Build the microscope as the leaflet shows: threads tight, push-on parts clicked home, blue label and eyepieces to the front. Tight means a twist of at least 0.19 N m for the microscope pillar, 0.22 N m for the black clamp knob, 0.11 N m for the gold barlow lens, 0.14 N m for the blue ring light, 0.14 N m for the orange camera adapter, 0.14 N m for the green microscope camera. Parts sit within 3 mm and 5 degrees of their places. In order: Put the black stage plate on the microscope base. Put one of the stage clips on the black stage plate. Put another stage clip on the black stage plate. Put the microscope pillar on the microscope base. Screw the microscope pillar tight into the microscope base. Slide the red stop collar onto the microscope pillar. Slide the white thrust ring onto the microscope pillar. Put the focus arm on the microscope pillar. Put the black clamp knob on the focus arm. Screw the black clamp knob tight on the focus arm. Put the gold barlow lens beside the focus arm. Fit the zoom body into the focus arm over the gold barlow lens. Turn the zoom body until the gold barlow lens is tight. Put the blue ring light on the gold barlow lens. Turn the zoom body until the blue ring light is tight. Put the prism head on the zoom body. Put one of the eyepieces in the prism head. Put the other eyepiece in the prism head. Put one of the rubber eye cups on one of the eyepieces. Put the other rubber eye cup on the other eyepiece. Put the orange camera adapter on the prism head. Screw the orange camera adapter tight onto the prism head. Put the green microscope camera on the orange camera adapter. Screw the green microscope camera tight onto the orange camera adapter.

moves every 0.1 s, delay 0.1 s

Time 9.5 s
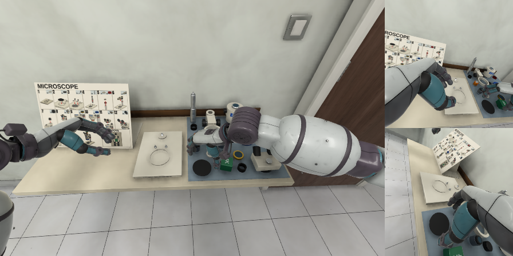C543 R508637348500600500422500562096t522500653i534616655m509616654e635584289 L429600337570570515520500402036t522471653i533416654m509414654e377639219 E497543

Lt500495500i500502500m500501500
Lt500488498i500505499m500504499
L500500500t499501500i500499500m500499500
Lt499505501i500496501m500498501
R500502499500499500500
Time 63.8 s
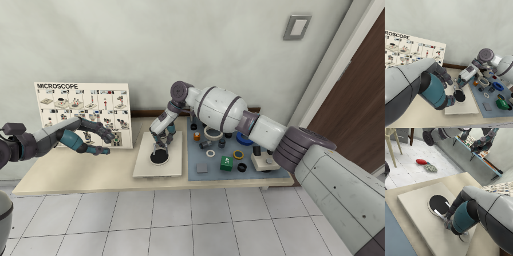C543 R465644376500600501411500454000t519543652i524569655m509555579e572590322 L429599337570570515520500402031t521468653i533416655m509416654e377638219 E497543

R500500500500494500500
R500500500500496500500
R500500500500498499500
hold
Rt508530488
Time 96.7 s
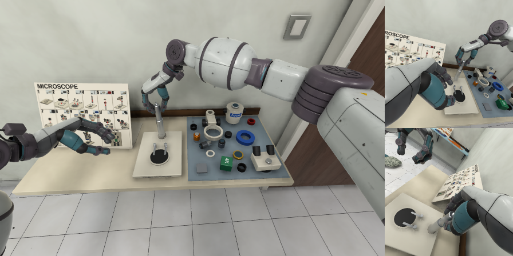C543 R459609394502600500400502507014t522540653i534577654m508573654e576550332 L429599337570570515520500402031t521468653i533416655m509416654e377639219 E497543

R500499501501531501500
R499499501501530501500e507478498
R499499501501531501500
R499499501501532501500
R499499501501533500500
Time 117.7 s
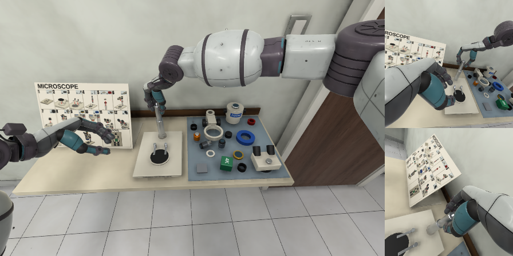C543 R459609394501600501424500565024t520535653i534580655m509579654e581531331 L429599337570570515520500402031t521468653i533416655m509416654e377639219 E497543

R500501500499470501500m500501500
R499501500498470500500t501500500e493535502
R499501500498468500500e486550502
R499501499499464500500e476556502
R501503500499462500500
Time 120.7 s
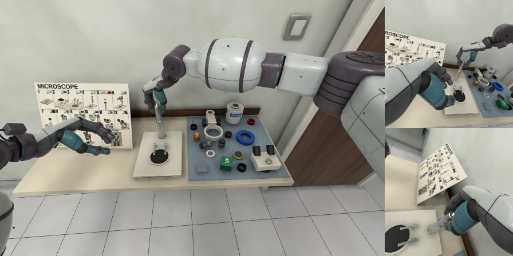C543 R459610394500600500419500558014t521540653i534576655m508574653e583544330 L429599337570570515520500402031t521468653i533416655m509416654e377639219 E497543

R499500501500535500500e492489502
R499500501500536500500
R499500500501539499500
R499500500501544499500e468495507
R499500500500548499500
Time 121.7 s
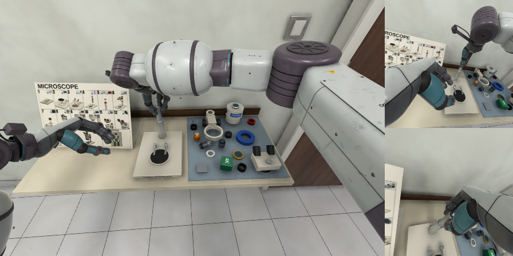C543 R459610393498600500560501580014t520540653i534576655m508574653e555541335 L429600337569570515520500402031t521468653i533416655m509416654e377638219 E497543

Rt506519494i498488496m500495498
hold
R500499500
Rt505516495i497489496m500497498
Rt505513496i497491497m500498499
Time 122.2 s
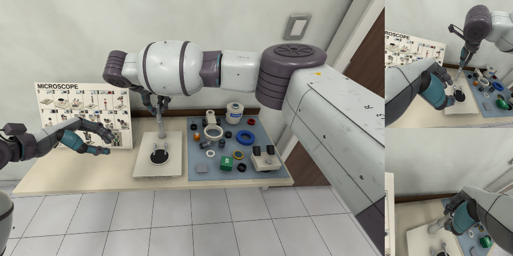C543 R459610393500600501567500574014t520540653i535575655m508574653e548542335 L429600337570570515520500402031t521468653i533416655m509416654e377639219 E497543

R500500500499499500500t503507499i499495499m500499500
R500500500500497500500t500501500i501500500m500499500
R500500500500493500500t500499500m500501500
R500500501500488500500i500500499
R500500501500477500500t500499500i500500499m500501500e523492500
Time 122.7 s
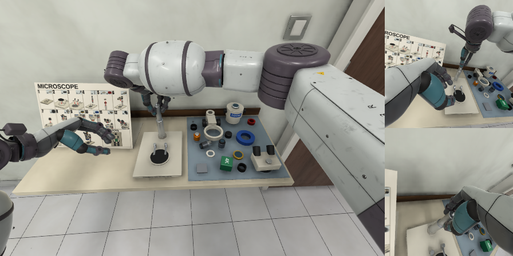C543 R459610393500600500562500579017t520538653i535577655m508575654e550542335 L429600337570570515520500402031t521468653i533416655m509416654e377639219 E497543

R500500501500462500500i500501500m500501500
R502500501499452500500t500497500i500504501m500503500e550493496
R502500501499449500500t499497499i500503500m500503499
R501500501499450501500e546501493
R501501501499453502500t500500499i500501500m500501500e539501493
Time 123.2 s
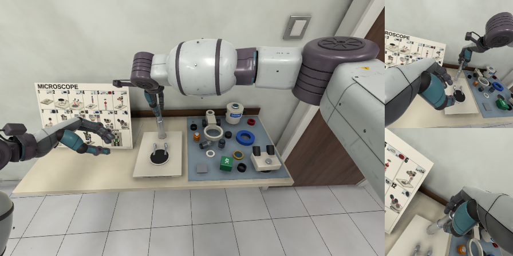C543 R459610394502600500489500599024t520535653i535580655m508578653e568538333 L429600337570570515520500402031t521468653i533416655m509416654e377639219 E497543

R501499502500457502500t501501500i499501500m500501501e531494493
R501499501500463502500t501501501
R501499501499467502500m501501501
R500501501498468502500e509510498
R500500501499469501500
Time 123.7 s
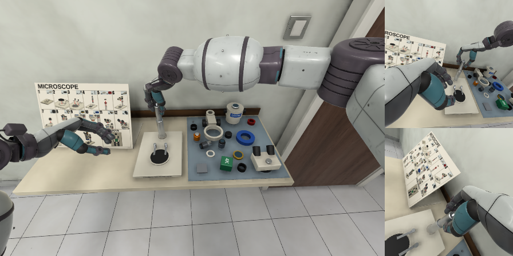C543 R459610394501600501426500567024t521535653i534581655m509580654e582538331 L429600337570570515520500402031t521468653i533416655m509416654e377639219 E497543

R500500501499469501500
R500500501499469501500
R499501500498467501500e484538502
R499501500498464500500e475546501
R500503499499462500500
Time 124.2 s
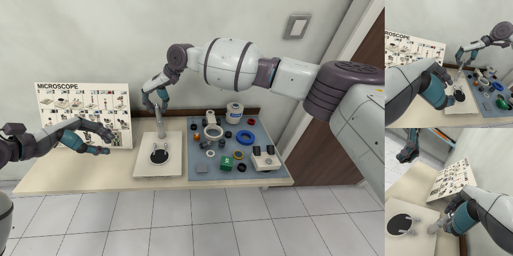C543 R459609394500600501401500514024t521536653i534581655m509580654e580549331 L429599337569570515520500402031t521468653i533416655m509416654e377639219 E497543

R500502500499459500500
R499500500499456499500
R498500499499466499500
R498500498499484499500
hold
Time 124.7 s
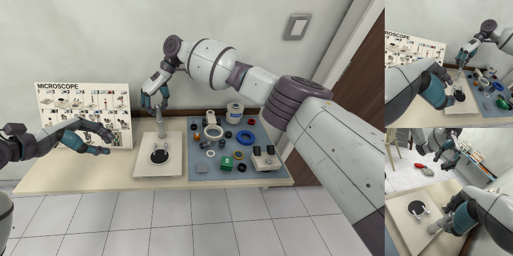C543 R459610395499600501414499449024t521536653i534581655m509580654e559559333 L429600337570570515520500402031t521468653i533416655m509416654e378638219 E497543

hold
hold
hold
hold
hold
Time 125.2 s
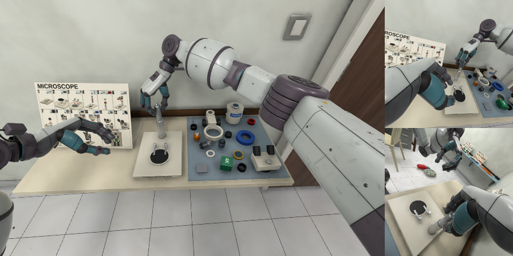C543 R459610394500600500414500449024t521536653i534581655m509580654e557558333 L429600337570570515520500402031t521468653i533416655m509416654e377639219 E497543

Rt501503500i500497500m500498500
R500500500500502500500t501505500i500495500m500495500
R500500501500503500500t500505500i500494500
R500500500500505500500t500500499i500494500m500495500
R500500500500511500500t500504499i499498499m500498499e516498499
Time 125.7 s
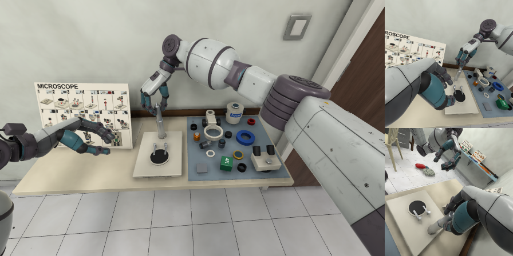C543 R459609395500600500413500451018t521538654i534577655m509577655e558559333 L429599337570570515520500402031t521468653i533416655m509416654e377639219 E497543

R500501500500519500500t501512497i499495498m499496498
R501500500500530500500t503520494i498493497m499494496e538495496
R501500500500538501500t503521494i498491497m499492497e545486495
R500499500501538501500e540469496
R500499500501535501500i498490497e530455497
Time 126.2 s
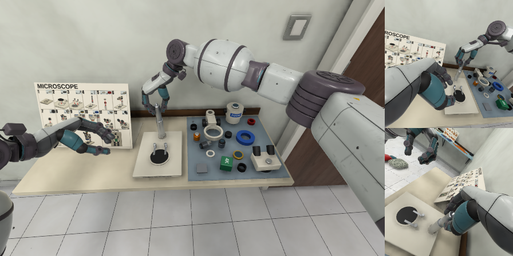C543 R459610394501600499400501499014t521540653i534576655m509574654e572555332 L429599337570570515520500402031t521468653i533416655m509416654e377639219 E497543

R500499501501533501500e521456497
R500499501501531501500
R500499501501530501500
R500499501501530501500
R499499501501530501500e497485500
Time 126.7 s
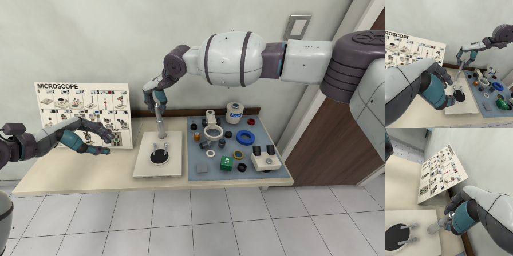C543 R459610394500600500417501555014t521540653i534576655m508574654e582535331 L429599337570570515520500402031t521468653i533416655m509416654e377639219 E497543

R499499501501532500500
R499499501501533500500
R499499501501535500500
R499499501500540500500e474494505
R499500501500545499500
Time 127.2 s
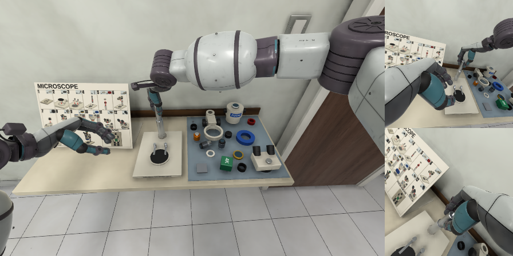C543 R459610393499600499464500593014t521540653i534576655m508573654e578530331 L429599337570570515520500402031t521468653i533416655m509416654e377638219 E497543

R499499500501549499500e454497507
R499499500501551499500e448499506
R499499500500551498500
R499499500500548498500e447507502
R499499500500531498500
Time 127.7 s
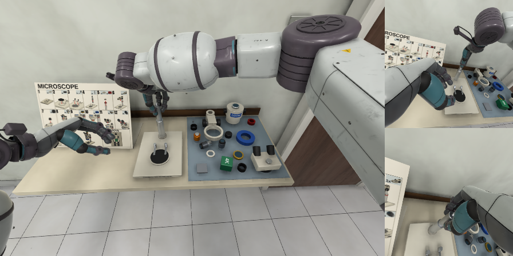C543 R459610393498600500552501586014t520540653i534576655m508573654e556530334 L429600337569570515520500402031t521468653i533416655m509416654e377638219 E497543

R499499500500513498500
hold
hold
hold
hold
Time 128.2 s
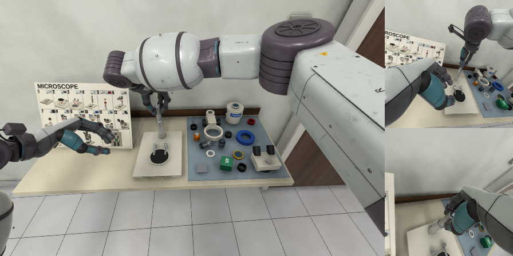C543 R459610393500600501567500574014t520540653i534576655m508574654e547532334 L429599337570570515520500402031t521468653i533416655m509416654e377639219 E497543

R500499500499498500500t502511497i499494498m500497499
R500499500499495500500t500501500i500499500m500499500
R501499500499491499500t500499500i500501500m500501500
R500499501500484499500
R500500501500469500500t500500499i500501500m500502500e531492499
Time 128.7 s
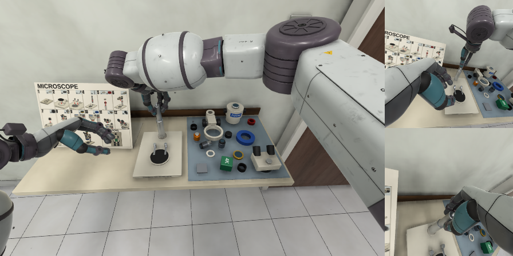C543 R459610393500600500559500580017t520538654i534577655m508575654e549531334 L429599337570570515520500402031t521468653i533416655m509416654e377639219 E497543

R501500501499456500500t500500499
R502500501499450500500t500497500i500503500m500503500e550496496
R503501501499449501500m500503500e551500494
R502500501499452501500
R501499501500456502500e535497493
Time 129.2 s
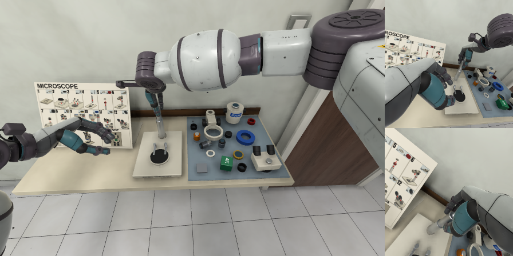C543 R459610394502600500481500598024t520535653i534580655m508579654e569529333 L429599337570570515520500402031t521468653i533416655m509416654e377639219 E497543

R501501501499461502500t501500500
R500499501499466501500m501501500e517501496
R500501501499470501500t501501500
R500501501499471501500
R501501501499470501500
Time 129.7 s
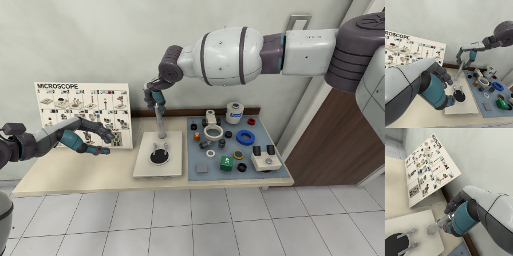C543 R459609394501600501424500565024t521535653i534580655m509580654e580529331 L429599337570570515520500402031t521468653i533416655m509416654e377638219 E497543

R500500501499470501500
R500501500498471501500e496542502
R499502499498469500500e489555501
R499502499499465500500e477559501
R500502499499462500500e466548502
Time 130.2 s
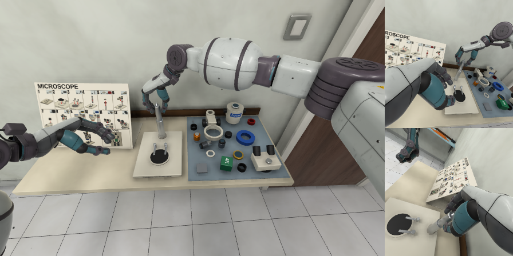C543 R459609394500600501401500514024t521536653i534580655m509580654e580548331 L429599337569570515520500402031t521468653i533416655m509416654e377639219 E497543

R500502499498459499500
R499502499498456499500
R498500499499465500500
R498500499499483499500
hold
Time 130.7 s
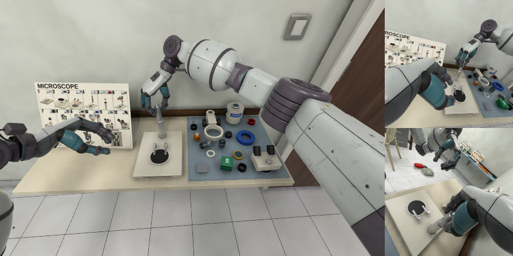C543 R459610395499600501414499449024t521536653i534580655m509580654e559560333 L429600337570570515520500402031t521468653i533416655m509416654e378638219 E497543

hold
R501501499
hold
hold
hold
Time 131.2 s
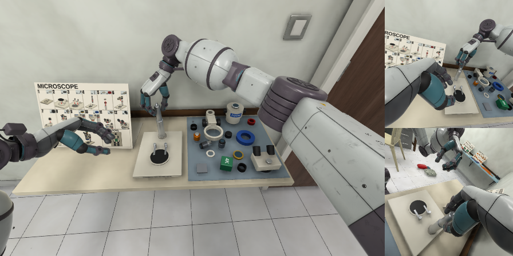C543 R459610394500600500414500449024t521536653i534580655m509580654e556559333 L429600337570570515520500402031t521468653i533416655m509416654e377639219 E497543

Rt501502500i500497500m500498500
R500500500500502500500t501505500i500494500m500495500
R500500500500503500500t500505500
R500500500500505500500t500499500i500494500m500495500
R500500500500512500500t500505499i499496499m500498499
R501500500500519500500t502517495i498492497m499494497e525501498
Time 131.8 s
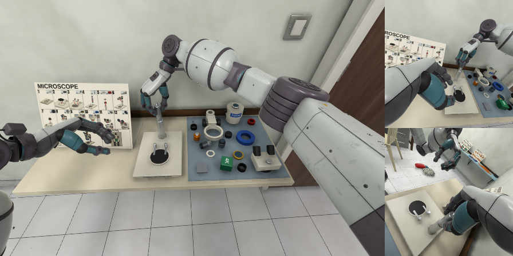C543 R459610394500600500412500452018t521537654i534576655m509576655e558560333 L429599337570570515520500402031t521468653i533416655m509416654e377639219 E497543

R501500501500530501500t504529490i497488495m499489495e538494497
R500499501501539501500t505531488i497486494m499487494e547472497
R500499500501540501500i497484495e543457497
R500499500501536502500i497484494e531461497
R500499501501532501500t504529489
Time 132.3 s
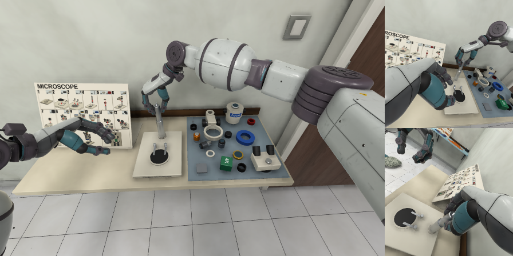C543 R459610394501600500400501507014t521540653i534575655m508574654e576550332 L429599337570570515520500402031t521468653i533416655m509416654e377639219 E497543

R500499501501531501500
R500499501501531501500
R500499501501531501500e503484499
R500499501501531500500
R500499501501533500500
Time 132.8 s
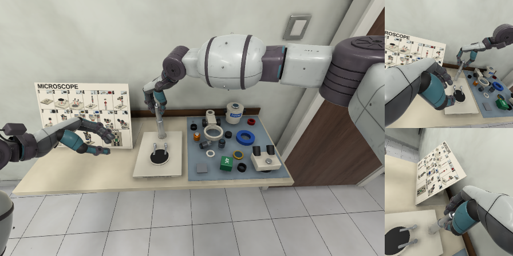C543 R459610394500600500421500561013t521540653i534575655m508573654e583537331 L429599337570570515520500402031t521468653i533416655m509416654e377639219 E497543

R499499501501534500500
R499499501500537500500e478492505
R499499501500542499500
R499499501501547499500e461496507
R499499500501550499500
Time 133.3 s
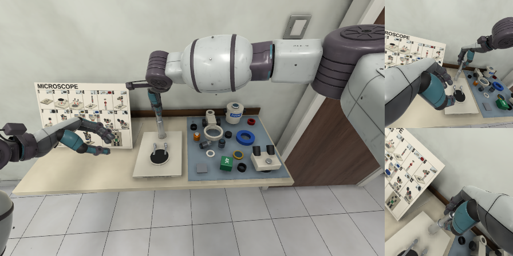C543 R459610393499600499477501597013t521540653i534575655m508573654e574533332 L429599337570570515520500402031t521468653i533416655m509416654e377639219 E497543

R499499500500550499500e447502506
R499499500500550499500
R499499499500544498500e449507502
R499499499500526498500
R499499500500509499500
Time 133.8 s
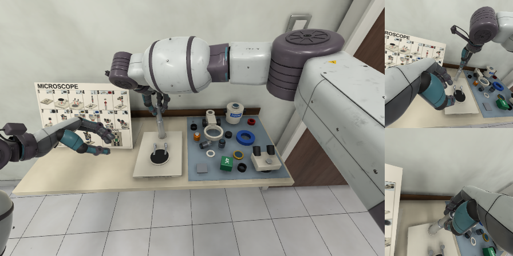C543 R459610393499600500561500579013t520540653i534575655m508573654e551536334 L429599337569570515520500402031t521468653i533416655m509416654e377638219 E497543

hold
hold
R500499500499500499500
hold
hold
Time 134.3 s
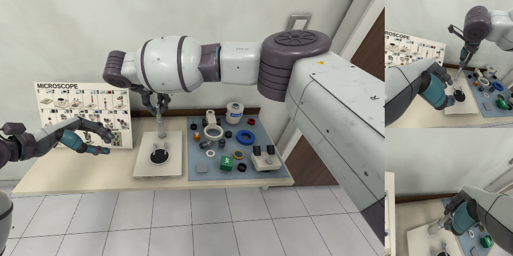C543 R459610393500600501568500574013t520540653i534575655m508574654e547536334 L429599337570570515520500402031t521468653i533416655m509416654e377638219 E497543

R500499500500498500500t504519494i498489497m500492497
R500499500500495500500t501505499i500497499m500498499
R501499500500491500500t500499500i500501500m500501500
R501499500500484500500
R501499501499469500500t499500500i499501500m500501500e532492499
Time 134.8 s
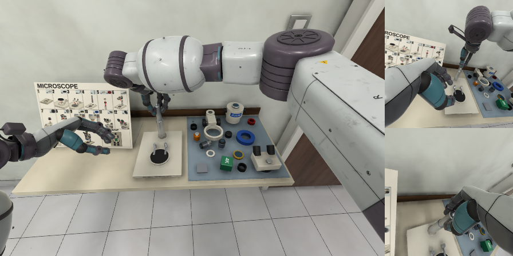C543 R459610393500600500562499579016t521539653i535576655m508574654e549536334 L429599337570570515520500402031t521468653i533416655m509416654e377638219 E497543

R501500501499456500500t499500500m500501500e545490497
R502500501500450501500t500497500i500503500m500504500
R502501501500449501500t500498499e550501494
R501501501499452501500
R500501501499456501500m500500499e533495493
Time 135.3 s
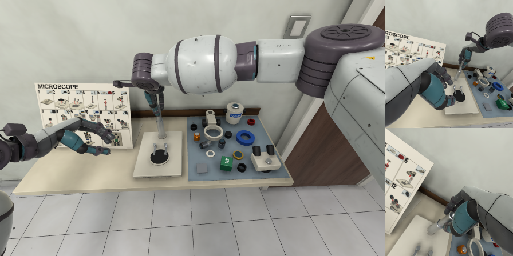C543 R459610394502600501490500599023t520535653i534579655m508579654e570533333 L429600337570570515520500402031t521468653i533416655m509416654e377639219 E497543

R501500501499461502500i500501500m501500500
R501499501499466502500e517500496
R501501500499469502500t501501501m500501501
R500500501499469501500
R500501501499470501500m500501500
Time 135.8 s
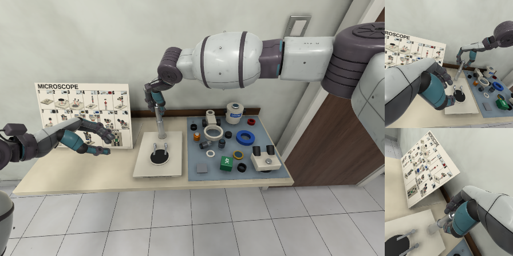C543 R459610394501600501428500569024t520535653i534581655m509579654e581533331 L429600337570570515520500402031t521468653i533416655m509416654e377639219 E497543

R500501501499470501500
R500501500499470501500e494534502
R499501499498468500500e485547502
R499502499498465500500e474554502
R499503499498462500500
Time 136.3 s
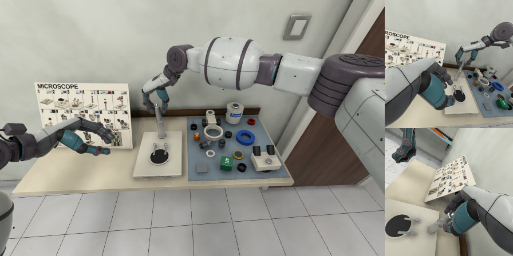C543 R459609394500600501402500519024t521536653i534581655m509580654e579549331 L429599337570570515520500402031t521468653i533416655m509416654e377639219 E497543

R500503499499459499500
R499500499499456499500
R498500499499467500500
R498500499499485499500
hold
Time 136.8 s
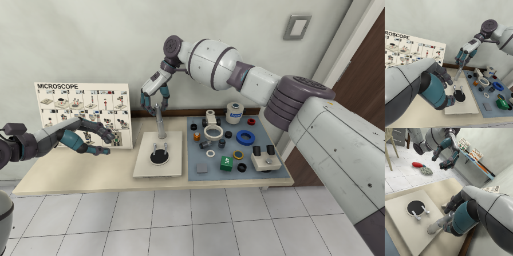C543 R459610395499600501413499451024t521536653i534581655m509580654e559559333 L429600337569570515520500402031t521468653i533416655m509416654e377638219 E497543

hold
hold
hold
hold
hold
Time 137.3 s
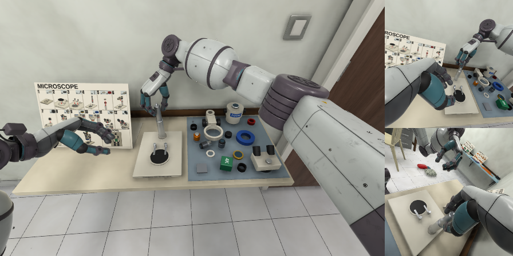C543 R459610395500600500414500448024t521536653i534581655m509580654e557558333 L429599337570570515520500402031t521468653i533416655m509416654e377639219 E497543

R500500500500501500500t500503500i500496500m500498501
R500500500500502500500t500506500i500493500m500496501
R500500500500503500500i500493500m500495500
R500500500500505500500t500500499i499498499m500494499
R500501500500511500500i499499499m500494499
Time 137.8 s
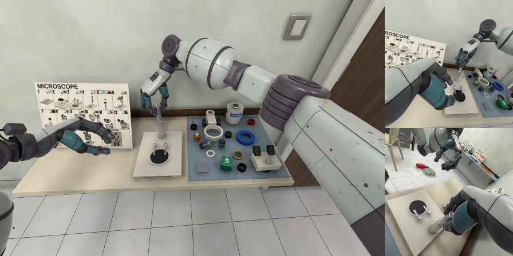C543 R459610395500600500413501451018t521538654i534576656m509577655e557558333 L429599337570570515520500402031t521468653i533416655m509416654e377639219 E497543

R500501500500519501500t501509498i499494498m500498499
R501500500500529501500t502521495i498488497m500494497e537500496
R502500500500537500500t504531490i498484495m499490495e544489495
R501500500501539501500t505532488i497482494m499488494
R500500500501537501500e533483495
